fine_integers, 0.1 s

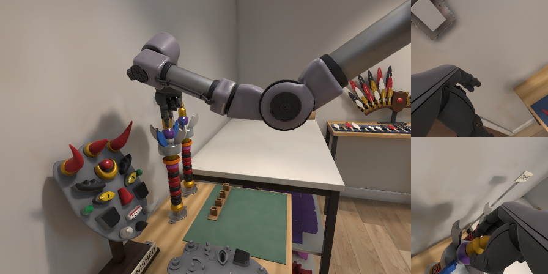R 662 -319 346, 0 1 -100, 46 -89 0, 22, tips 12 27 124, 22 65 125, 5 65 126, -11 40 60, -27 38 54. L 592 425 282, 0 0 -100, -100 0 0, 96, tips 15 12 123, 26 -105 124, 5 -106 125, -16 -106 122, -40 -102 103. Base. Camera 307 264 500, 35 -89 -30, -94 -34 -6
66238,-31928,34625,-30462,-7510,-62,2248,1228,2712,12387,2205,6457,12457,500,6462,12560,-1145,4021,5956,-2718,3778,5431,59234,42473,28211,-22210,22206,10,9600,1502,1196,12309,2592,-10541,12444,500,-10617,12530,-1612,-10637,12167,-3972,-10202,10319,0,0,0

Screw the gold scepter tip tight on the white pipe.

66224,-32089,34637,-31364,-849,-53,748,1787,4106,12039,2205,5913,12360,500,5600,12204,-1144,4119,5716,-2720,3886,5230,59235,42449,28209,-22215,22214,0,9600,1500,1194,12310,2591,-10540,12445,500,-10616,12531,-1612,-10637,12167,-3972,-10201,10319,-1,-16,0
